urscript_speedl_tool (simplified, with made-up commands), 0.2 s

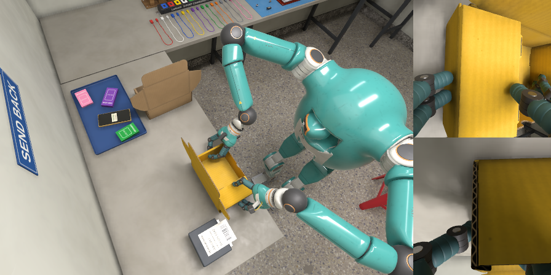R 63 920 425, -55 76 -34, 53 1 -85, 4, tips 0 -11 143, 12 10 145, -12 9 145. L 168 873 239, -55 78 29, -41 -56 72, 63, tips 0 39 145, 12 -39 146, -12 -41 146. Base. Camera 956, 4 88 48, 100 -5 0

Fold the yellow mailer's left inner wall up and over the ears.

right: speedl(in_tool([0.000, 0.000, 0.000, 0.00, 0.00, 0.00]), a=5)
right: rq_move(254)
right: set_thumb([0.000, 0.000, 0.000])
right: set_index([0.000, 0.000, 0.000])
right: set_middle([0.000, 0.000, 0.000])
left: speedl(in_tool([-0.009, -0.009, 0.024, 0.62, 0.26, 0.21]), a=5)
left: rq_move(148)
left: set_thumb([0.000, -0.010, 0.001])
left: set_index([0.000, 0.011, 0.001])
left: set_middle([0.000, 0.013, 0.001])
set_base([0.000, 0.000, 0.00])
